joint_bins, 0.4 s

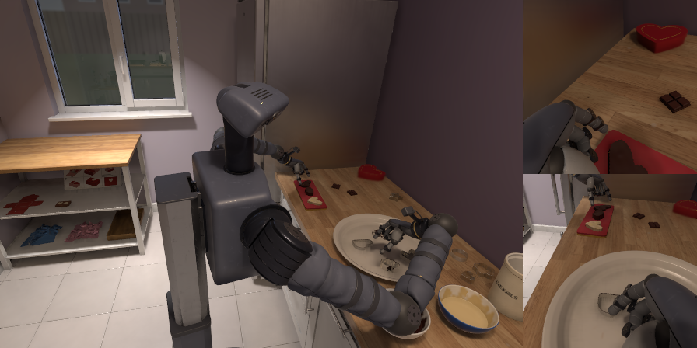R joints 54 20 -39 74 88 -90 -17, 534 -45 102, -48 21 -85, 41 91 0, 41, tips 15 8 124, 15 85 126, 6 44 74, -10 40 66, -21 39 59. L joints 67 79 -91 72 108 -19 28, 576 576 33, 32 -42 -85, -80 -60 0, 60, tips 15 4 124, 15 -98 125, 7 -44 74, -10 -41 66, -21 -39 60. Torso joints 768. Base. Camera -139 -650 764, 32 83 -45, 94 -35 2

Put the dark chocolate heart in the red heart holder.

128 128 128 127 128 128 127 110 128 128 128 128 128 128 128 128 128 128 128 128 128 128 128 129 142 139 129 144 113 107 159 128 128 128 128 128 128 128 128 128 128 128 128 128 128 128 128 128 128 128
